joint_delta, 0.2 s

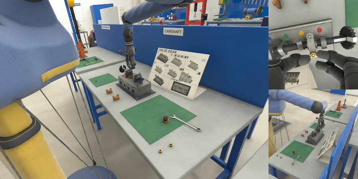R joints 82 32 -100 106 -78 -11 117, 684 -109 149, 0 0 -100, 68 73 0, 13, tips 0 -18 158, 15 18 160, -15 17 160. Torso joints 878. Camera -250 -681 539, 75 46 -47, 48 -87 -10

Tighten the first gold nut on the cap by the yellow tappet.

R510497488502508506485498t500502500i500497499m500498500 T499
